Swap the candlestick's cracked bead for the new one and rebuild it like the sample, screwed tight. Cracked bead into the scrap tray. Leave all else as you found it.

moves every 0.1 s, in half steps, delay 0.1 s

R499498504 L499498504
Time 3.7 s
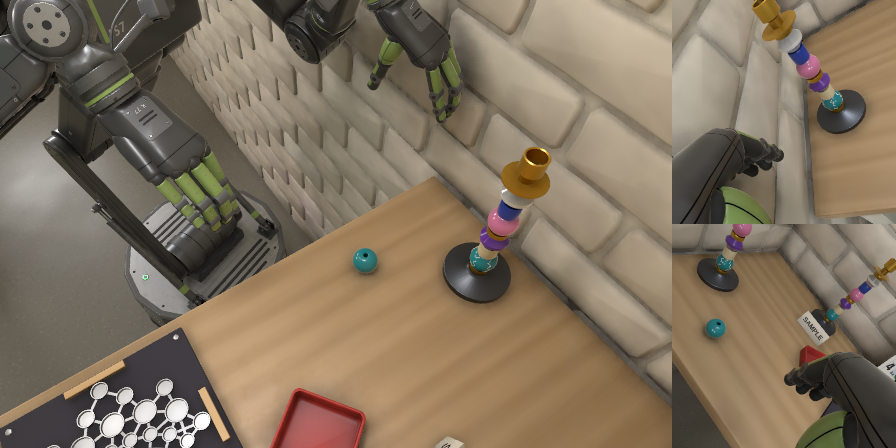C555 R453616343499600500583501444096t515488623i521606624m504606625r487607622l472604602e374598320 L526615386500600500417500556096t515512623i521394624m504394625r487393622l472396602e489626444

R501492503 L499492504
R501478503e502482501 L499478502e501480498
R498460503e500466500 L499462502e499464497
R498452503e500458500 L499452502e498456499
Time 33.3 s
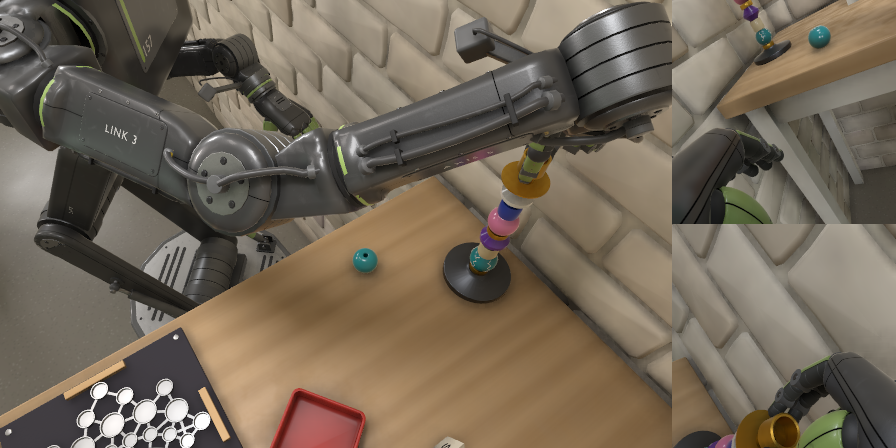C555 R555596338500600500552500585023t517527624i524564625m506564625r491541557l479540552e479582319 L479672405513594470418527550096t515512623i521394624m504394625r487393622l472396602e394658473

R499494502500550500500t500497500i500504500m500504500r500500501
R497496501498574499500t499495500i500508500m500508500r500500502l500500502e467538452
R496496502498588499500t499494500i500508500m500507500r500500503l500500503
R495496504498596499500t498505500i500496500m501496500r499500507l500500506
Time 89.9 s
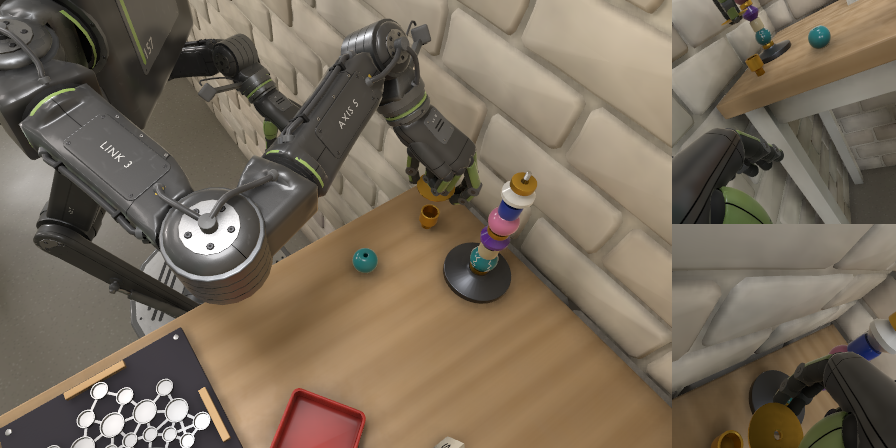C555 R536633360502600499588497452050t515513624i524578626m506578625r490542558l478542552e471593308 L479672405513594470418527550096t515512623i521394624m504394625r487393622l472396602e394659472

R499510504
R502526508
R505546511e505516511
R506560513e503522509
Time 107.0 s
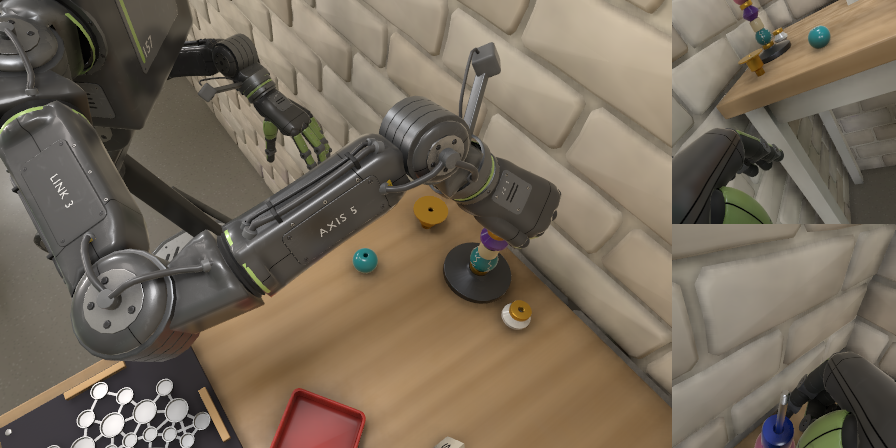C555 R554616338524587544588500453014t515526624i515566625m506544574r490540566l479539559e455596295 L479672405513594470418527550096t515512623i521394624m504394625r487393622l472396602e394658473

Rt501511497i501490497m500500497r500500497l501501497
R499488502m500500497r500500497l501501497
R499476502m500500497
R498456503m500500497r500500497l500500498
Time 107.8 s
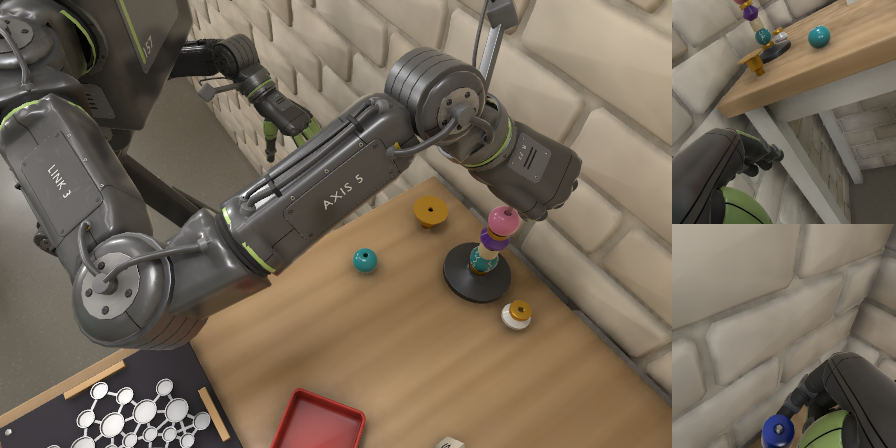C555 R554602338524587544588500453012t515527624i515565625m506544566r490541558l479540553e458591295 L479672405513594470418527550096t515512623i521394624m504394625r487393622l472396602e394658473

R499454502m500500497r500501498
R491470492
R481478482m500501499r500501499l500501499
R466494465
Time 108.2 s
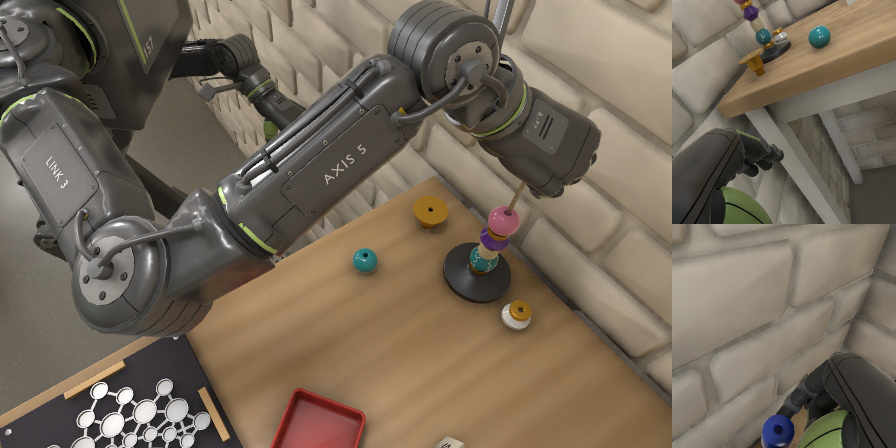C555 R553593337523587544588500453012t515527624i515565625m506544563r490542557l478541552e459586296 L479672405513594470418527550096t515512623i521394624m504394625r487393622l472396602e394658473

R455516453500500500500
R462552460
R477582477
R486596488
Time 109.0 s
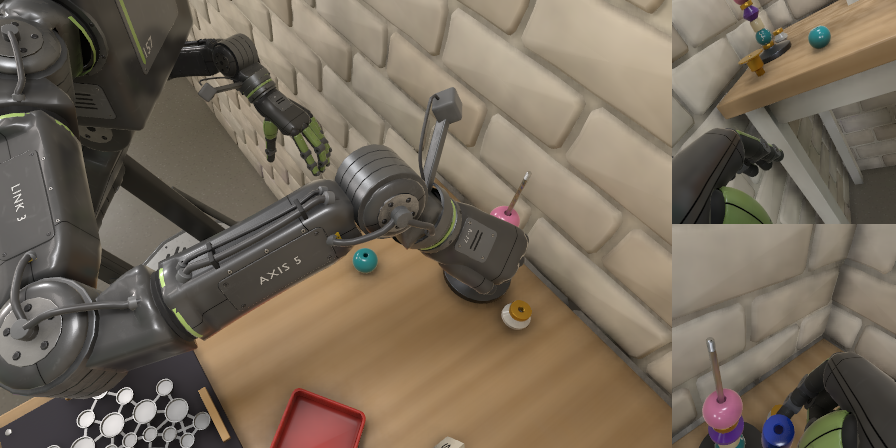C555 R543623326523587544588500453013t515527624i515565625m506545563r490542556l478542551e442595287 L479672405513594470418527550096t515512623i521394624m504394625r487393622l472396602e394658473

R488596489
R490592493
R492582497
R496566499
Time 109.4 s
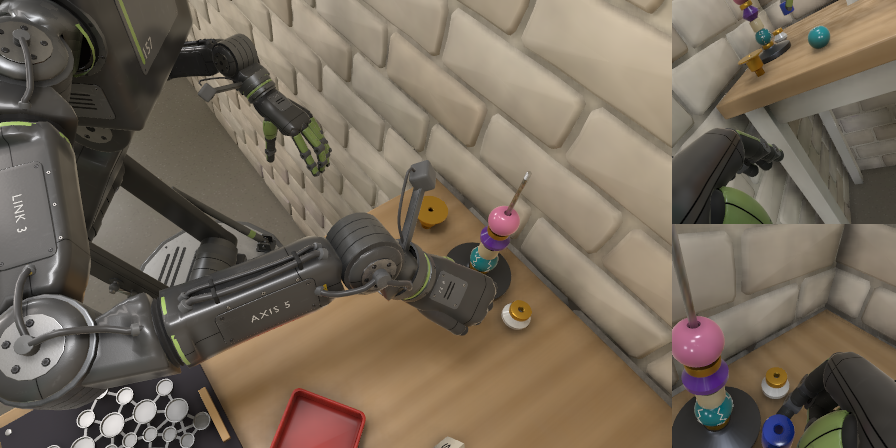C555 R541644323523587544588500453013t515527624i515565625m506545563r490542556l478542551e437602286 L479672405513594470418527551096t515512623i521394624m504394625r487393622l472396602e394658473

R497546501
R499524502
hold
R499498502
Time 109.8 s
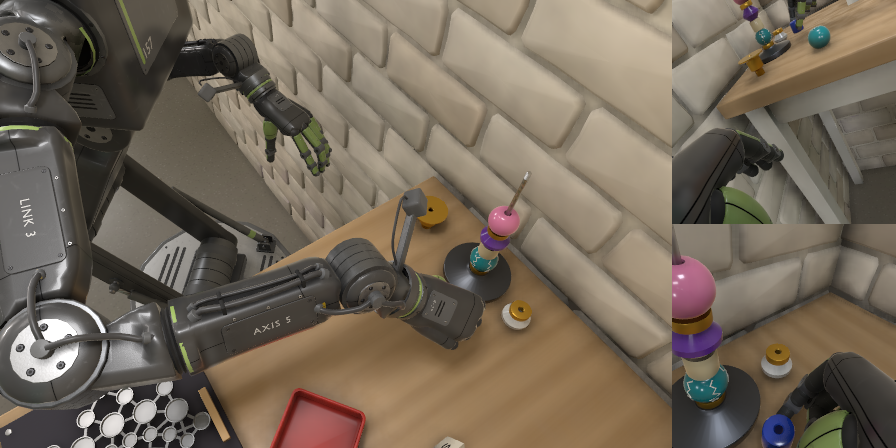C555 R541653323523586545588500453013t515527624i515565625m506545563r490542556l478542551e436605287 L479672405513594470418527550096t515512623i521394624m504394625r487393622l472396602e394658473

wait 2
R499506502
R499516502
R498520503t500511497r499501499
R498516503t500509498i502492498
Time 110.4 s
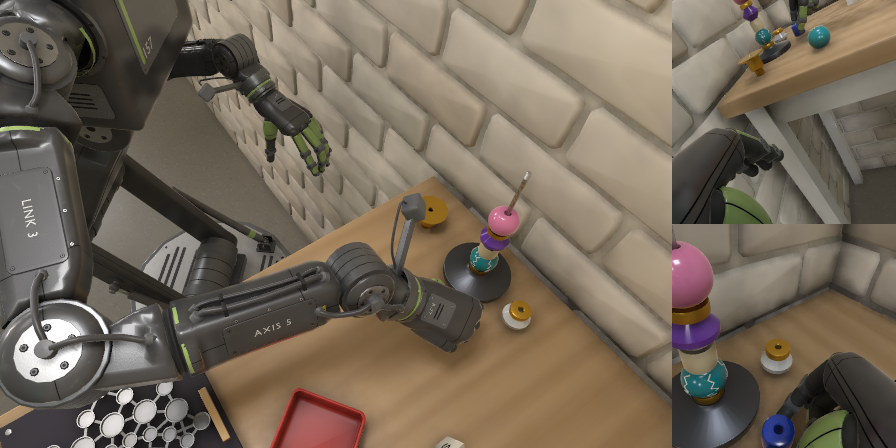C555 R541655323523587544588500453013t515527624i515565625m506545563r490542556l478542551e436606287 L479672405513594470418527550096t515512623i521394624m504394625r487393622l472396602e394658473

R501508503t500504499i501497499r500501500
R501502503t501499500i500501500r501499501
R499500502t500497500i499502500
Rt500495500i499504500
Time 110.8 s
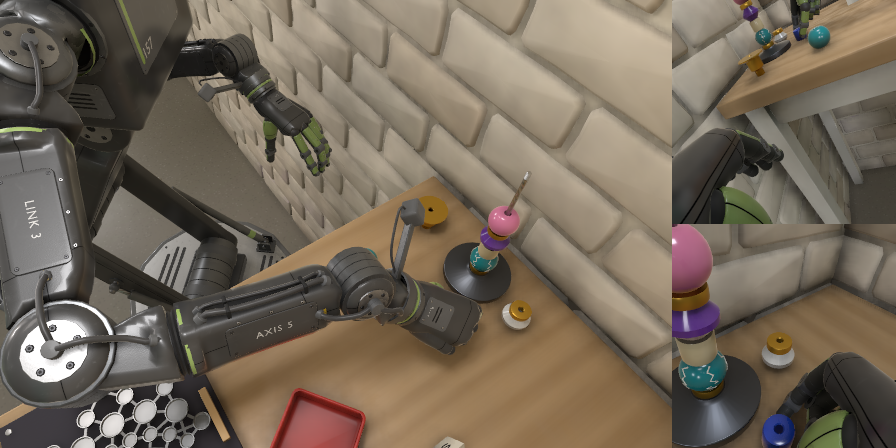C555 R541657323523586544588500453015t515526624i515567625m506545563r490543556l478542551e436607288 L479672405513594470418527550096t515512623i521394624m504394625r487393622l472396602e394658473

hold
Ri500503500m500499502r500500502l500499501
Rt500498500i500503500m500499506l501498503
R495486497r499499506l501498506
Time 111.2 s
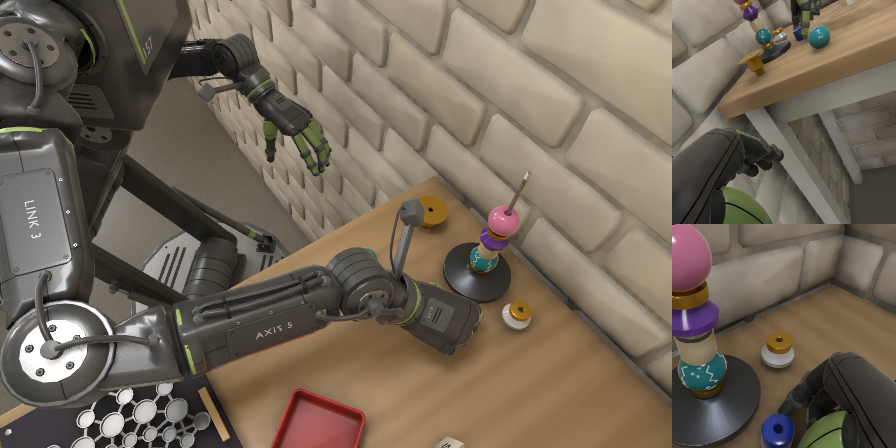C555 R541657323523586544588500453020t515522624i515570625m506545563r491542557l478542551e436607288 L479672405513594470418527550096t515512623i521394624m504394625r487393622l472396602e394658473

R494472491t500496500i500504500m500500506r499499504
R492446490t500491500i500510500m500500506e491470489
R496422492r500500502l500500502
R501408498r500500502
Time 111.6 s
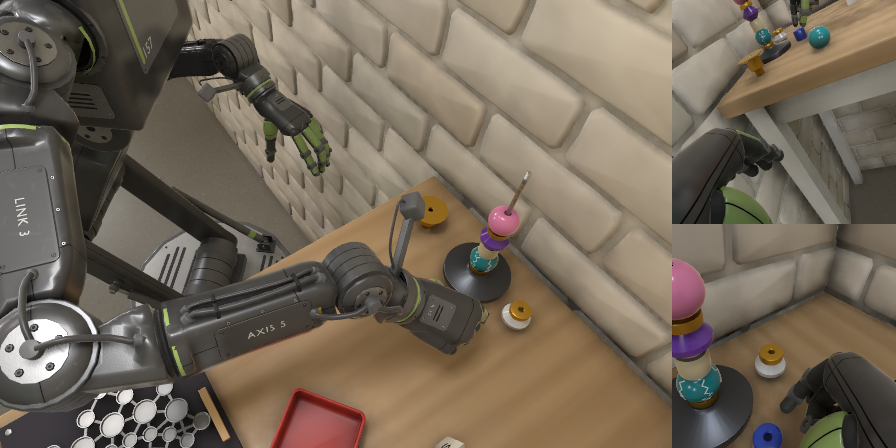C555 R540652321524586544588500453027t514518624i515576625m506544571r490541562l479539557e435604286 L479672405513594470418527550096t515512623i521394624m504394625r487393622l472396602e394658473

R506402509r500500502l500500502
R512400515r500500502
R515402520
R526416529r500499501
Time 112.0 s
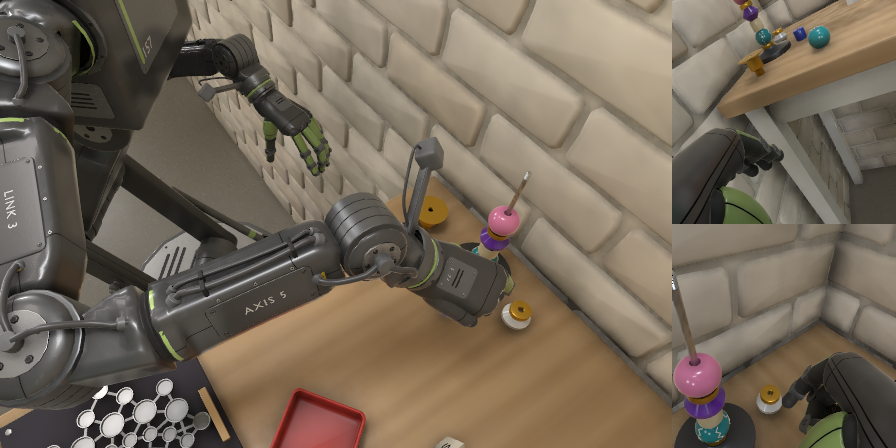C555 R541631322524586544588500453036t514512624i515582625m506544574r490541565l478539559e437598286 L479672405513594470418527550096t515512623i521394624m504394625r487393622l472396602e394658473

R537432542r500499501
R537456542
R530476534
R515490520
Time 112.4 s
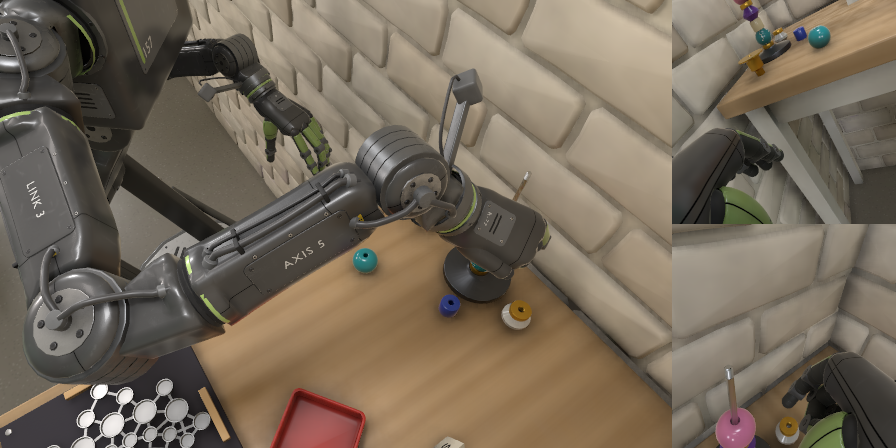C555 R548617329523587544588500453036t515512624i515582625m506544574r490540566l478539559e447596290 L479672405513594470418527550096t515512623i521394624m504394625r487393622l472396602e394658473

hold
hold
hold
R503504509e502498501
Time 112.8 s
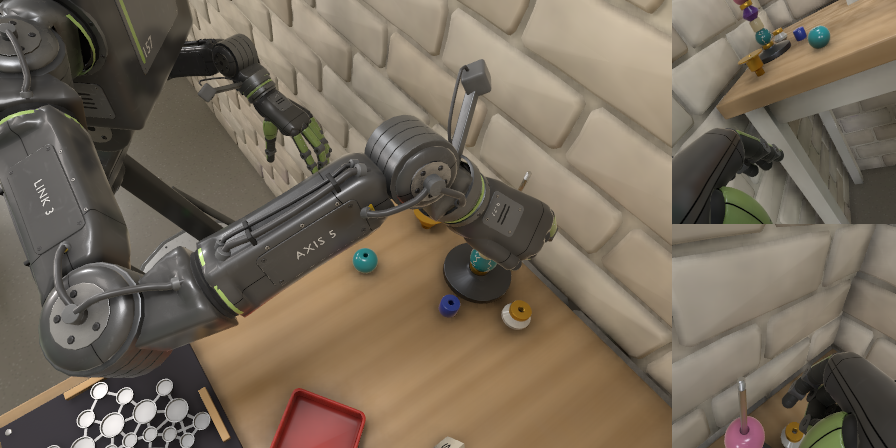C555 R550616331523587544588500453036t515512624i515582625m506544574r490540566l478539559e450596291 L479672405513594470418527551096t515512623i521394624m504394625r487393622l472396602e394658473

R508514520t500504501i500495501e507502504
R513526531t501505500i501495500r500500499e515508510
R514532533t500503500i500496500r500501500
R511526527t500504500i500496500r500500499
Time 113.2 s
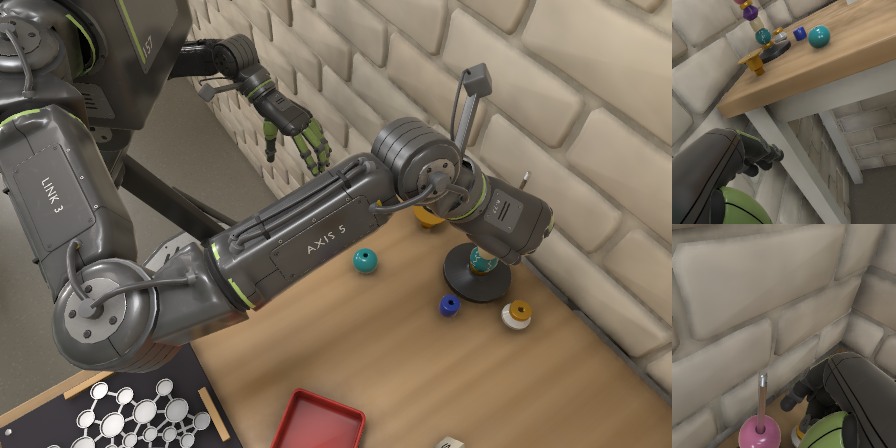C555 R553621336523587544588500453030t515516624i515577625m506544574r490540566l478539559e452597292 L479672405513594470418527550096t515512623i521394624m504394625r487393622l472396602e394658473

R506520516t500499500i500500501r500500501
R502510508t500499500i500501500
Rt500499500
hold
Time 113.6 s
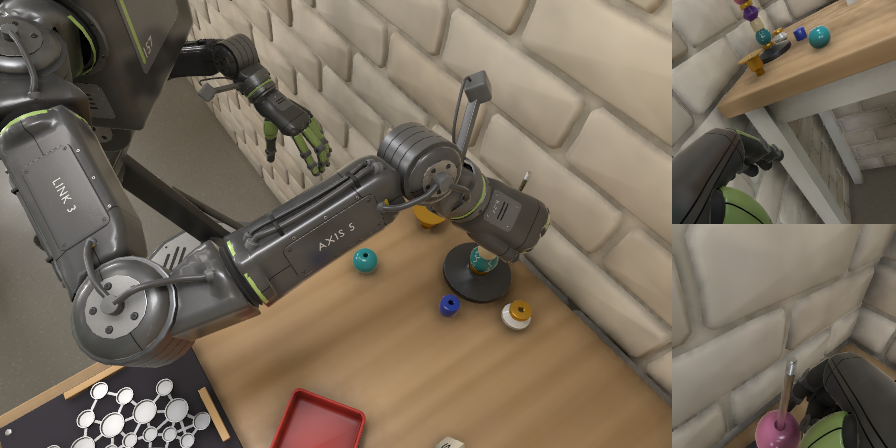C555 R554624338523587544588500453030t515516624i515577625m506544574r490540566l478539559e454599294 L479672405513594470418527551096t515512623i521394624m504394625r487393622l472396602e394658473

Rt500506500i500494500
Rt500502500i500498500
Rt501506499i501494499m500500499r500500498l500500499
Rt500504500i500495500m500500501r500500499l501500500
Rm500500501
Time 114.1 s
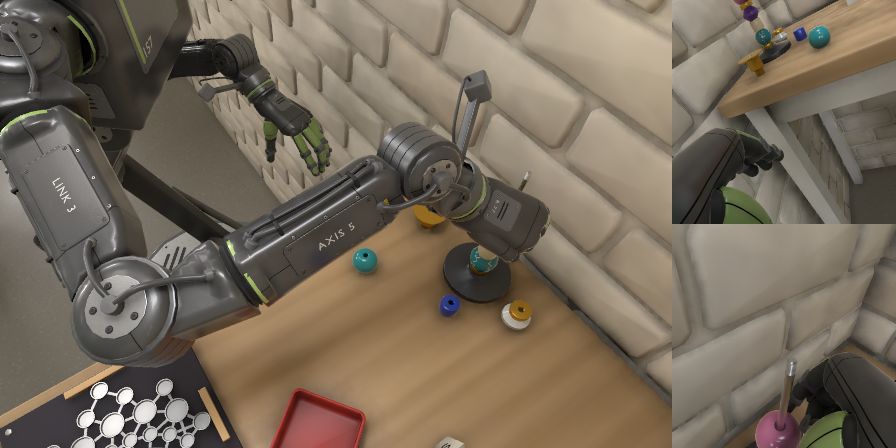C555 R554624338523587544588500453024t515520624i515573625m506544574r490540566l478539559e454599294 L479672405513594470418527550096t515512623i521394624m504394625r487393622l472396602e394658473

Rt500501500i500499500
Rt501505499i501495499m500500498r500500499l500500499
Rt501509498i501491498m500500497r500500497l500500497
R499496502t501510498i501490498m500500497
R499480502t500511498i501489498m500500497r500500497l501500498
R498460503m500500497r500500497l501501498
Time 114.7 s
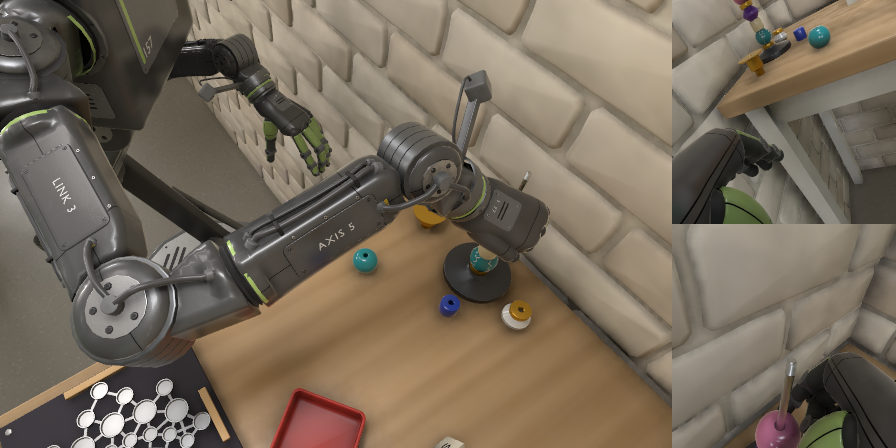C555 R554624338523587544588500453020t515522624i515571625m506544572r490540563l479540557e454599294 L479672405513594470418527550096t515512623i521394624m504394625r487393622l472396602e394658473

R498428503m500500497l500501498
R498402503t501511498m500500497r500500497l500500498
R499388502m500500497l500500498
R498390503m500500497r500501497l500501498
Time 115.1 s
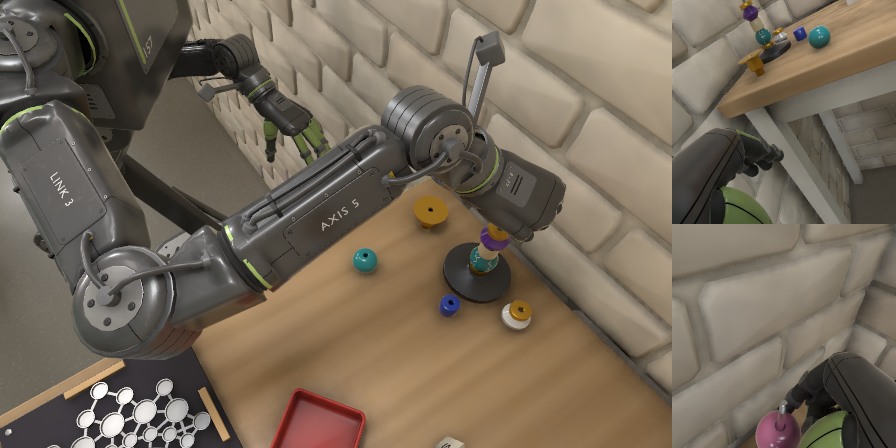C555 R554611338524586544588500453020t515522624i515571625m507544568r490540560l479540554e456594295 L479672405513594470418527550096t515512623i521394624m504394625r487393622l472396602e394658473

R498410503e519456511
R497436501m500500497l500501498
R486460493m500501498r500501499
R470476480
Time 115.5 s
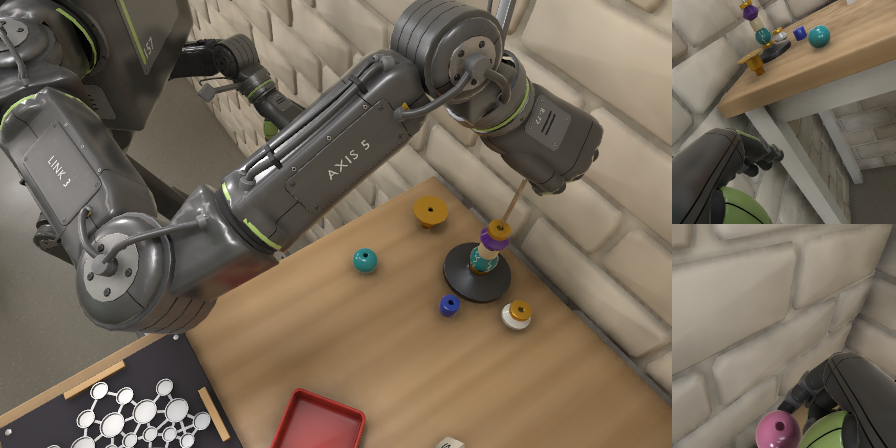C555 R554592338523587544588500453020t515522624i515571625m507544565r490541557l478541552e460586297 L479672405513595470418527551096t515512623i521394624m504394625r487393622l472396602e394659473

R450498464
R436524455t502511498r499501499
R445560460
R460586473500500500500
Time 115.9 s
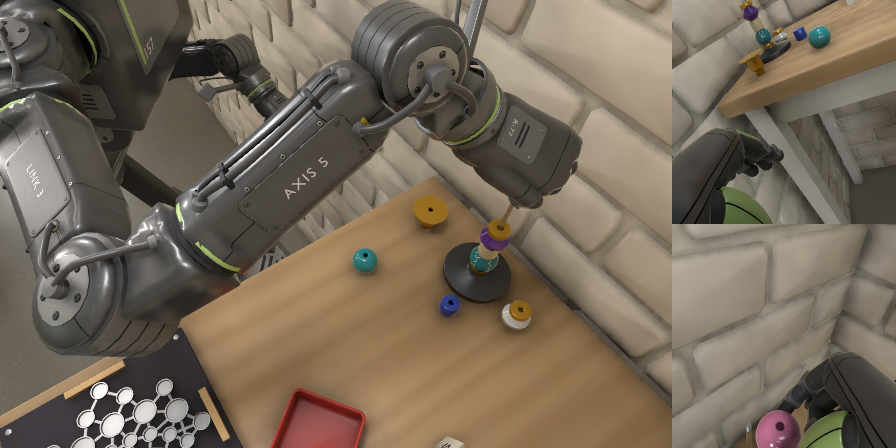C555 R547591332524587544588500453021t515522624i515571625m507545563r490542557l478542551e451587291 L479672405513594470418527550096t515512623i521394624m504394625r487393622l472396602e394659472

R470600480
R472602481e440520479
R472602481e440516482
R470600480e447512486
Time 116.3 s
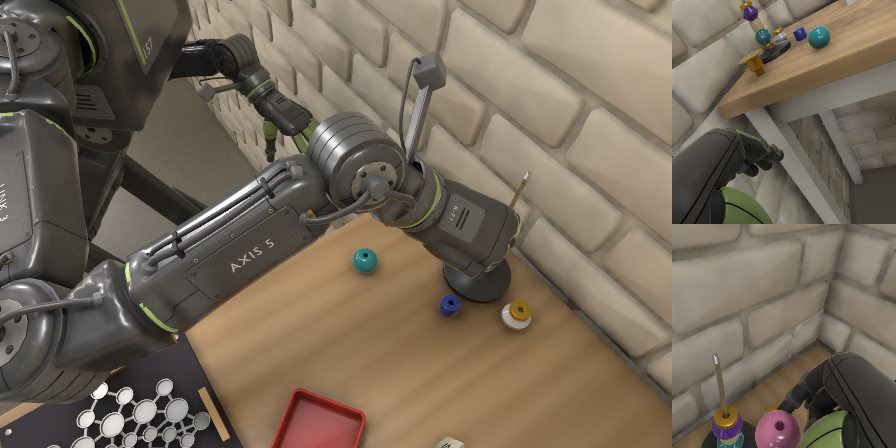C555 R538610326524587544588500453021t515522624i515571625m507545563r490542556l478542551e437593285 L479672405513594470418527550096t515512623i521394624m504394625r487393622l472396602e394658473

R469600482
R472598481
R478596486
R484588492
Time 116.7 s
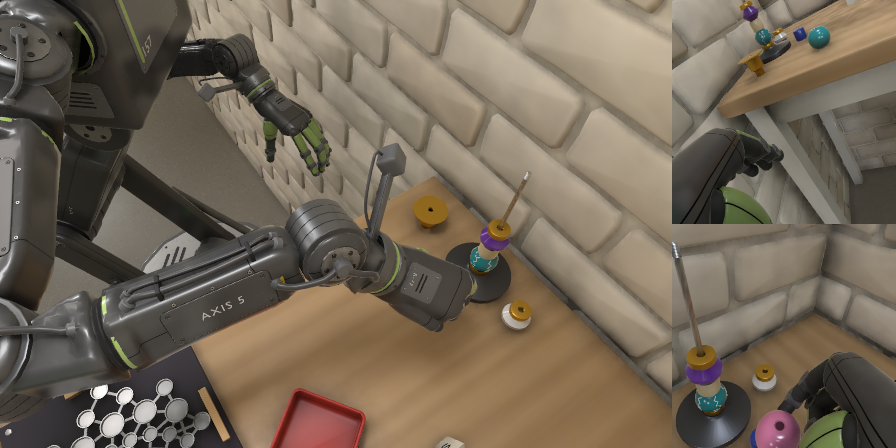C555 R531635320524586544588500453021t515522624i515571625m507545563r490542556l478542551e427596282 L479672405513594470418527550096t515512623i521394624m504394625r487393622l472396602e394658473

R491568496
R496548499
R499524502
hold
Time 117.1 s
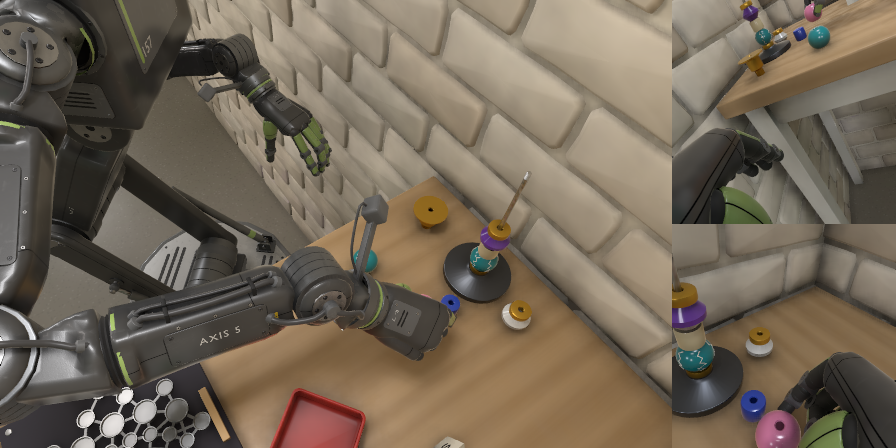C555 R529650319524586544588500453021t515522624i515571625m507545563r490542556l478542551e425599283 L479672405513594470418527550096t515512623i521394624m504394625r487393622l472396602e394658473

hold
R499506502
R498516503
R498520503
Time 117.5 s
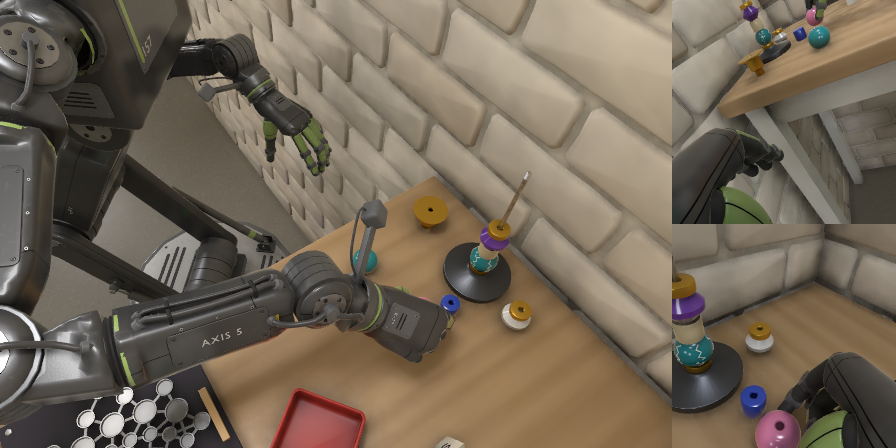C555 R529653319524586544588500453021t515522624i515571625m507545563r490542556l478542551e425600283 L479672405513594470418527550096t515512623i521394624m504394625r487393622l472396602e394658473

R501514503t500508499i501492499
R501506503t500503500i500497500
R499502502t500499500i500501500
Rt500497500i500503500
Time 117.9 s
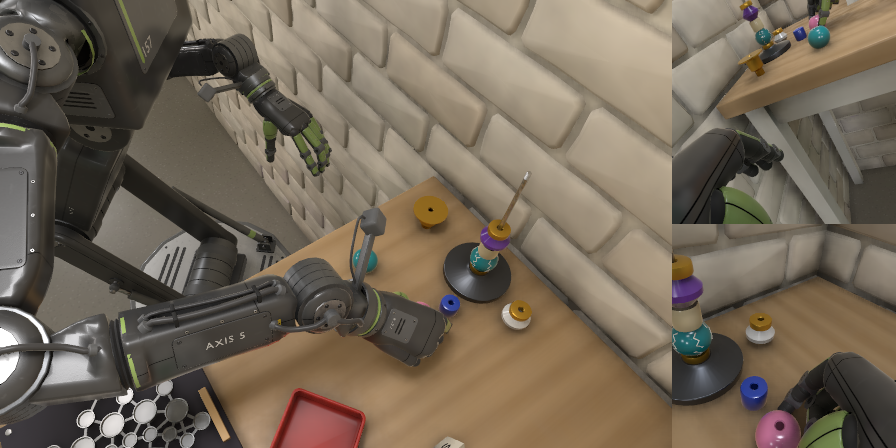C555 R529657319524586544588500453021t515522624i515571626m507545563r490542556l478542551e426601283 L479672405513594470418527551096t515512623i521394624m504394625r487393622l472396602e394658473

Rt500495500i500505500
Rt500494500i500507500m500499505r500500503l500499504
Ri500504500m500498507r500499504l500499503
Rt500498500m500499507r500500505l501498506
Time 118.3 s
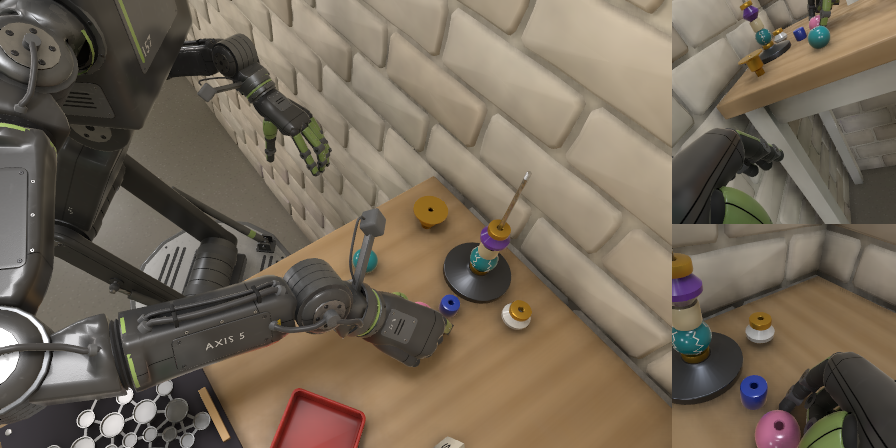C555 R529657319524586544588500453027t515518624i515575626m507545563r490542556l478542551e426602283 L479672405513594470418527550096t515512623i521394624m504394625r487393622l472396602e394658473

Rm500500506r500500504l500499503
R497488498r500500503l500500503
R494472491r500500502l500500502
R501446491t500496500i500504500m500500501r500500502
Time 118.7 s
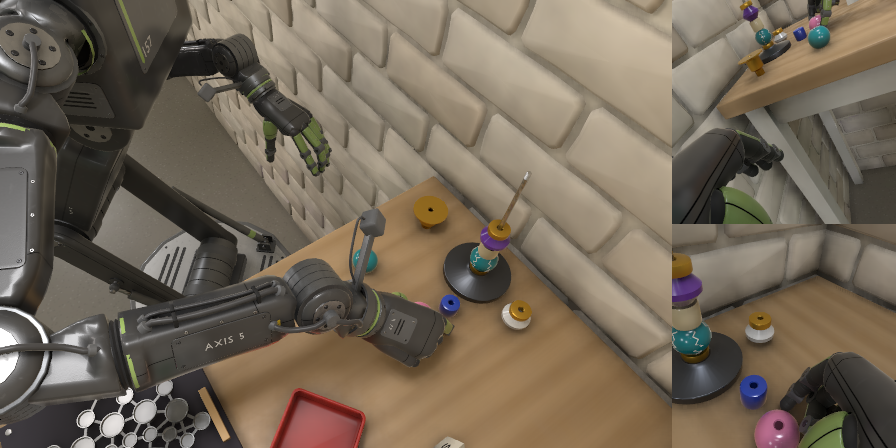C555 R529657319524586544588500453031t515515624i515579626m507543572r490542562l478540557e425601283 L479672405513594470418527550096t515512623i521394624m504394625r487393622l472396602e394658473

R516420501l501500501
R534408518t500497500l501500501
R547408534r500499501e551492510
R560416543
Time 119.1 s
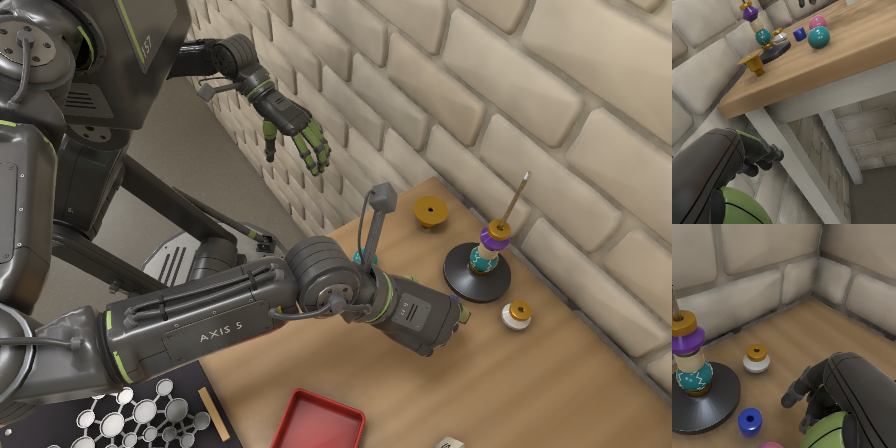C555 R532641319524586544588500453036t515512624i515582626m507543574r490542564l479540559e427598283 L479672405513594470418528550096t515512623i521394624m504394625r487393622l472396602e394658473

R569428548r500499501
R565448546r500499501
R550470536
R530486523
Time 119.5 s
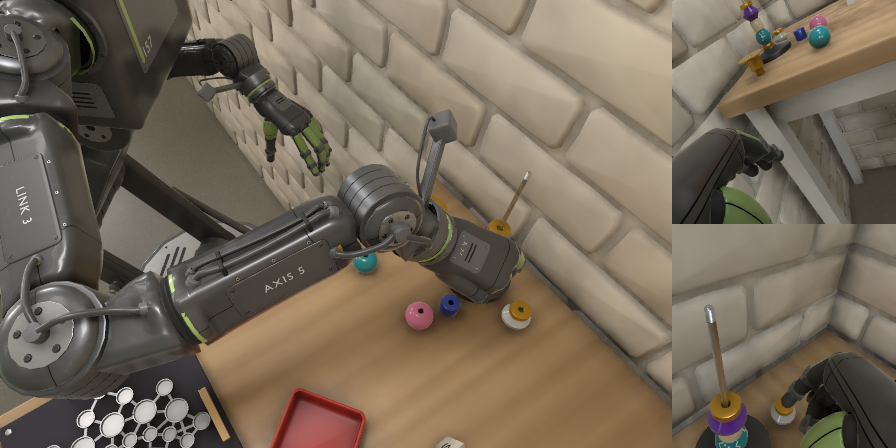C555 R544627327523586544588500453037t515511624i515582626m507543574r490541565l479539559e443598288 L479672405513594470418527550096t515512623i521394624m504394625r487393622l472396602e394658473

hold
hold
hold
hold
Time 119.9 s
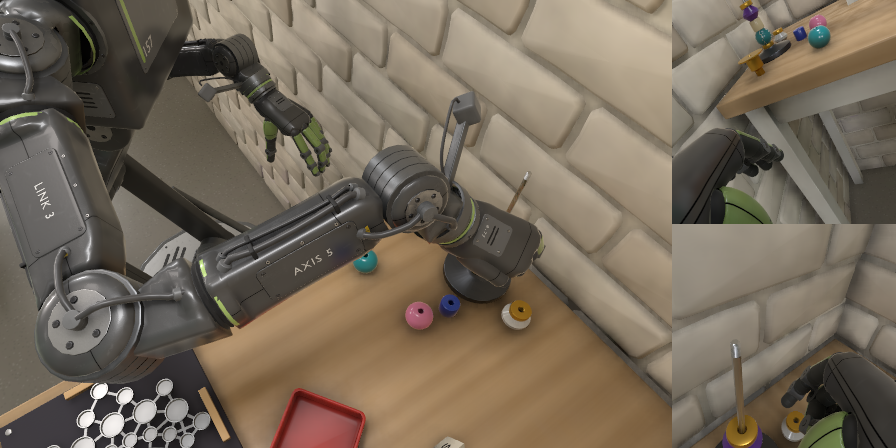C555 R550625331523587544588500453037t515511624i515582626m507543574r490540566l479539559e448599291 L479672405513594470418527551096t515512623i521394624m504394625r487393622l472396602e394658473

R504506512
R510518521t500505500i500496500
R513532531t500504500
R515538534t500504500
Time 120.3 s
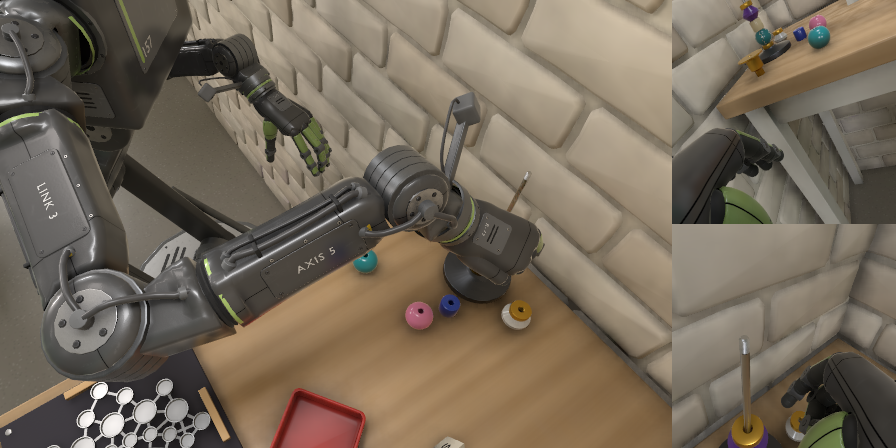C555 R551627332524587544588500453036t515512624i515582626m507543574r490540566l479539559e449600292 L479672405513594470418527550096t515512623i521394624m504394625r487393622l472396602e394658473

R512532529t500504500i500496500
R508522520t500499500i500499500
R503510509t500499500
R499502504t500499500
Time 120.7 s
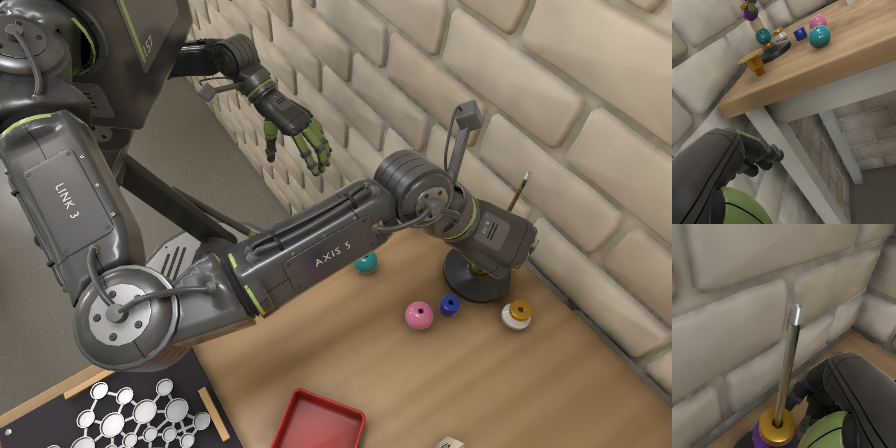C555 R554634338523587544588500453029t515516624i515577626m507543574r490540566l479539559e453603295 L479672405513594470418527550096t515512623i521394624m504394625r487393622l472396602e394658473

hold
Rt500506500i500494500
Rt500511500
Rt500506500i500494500
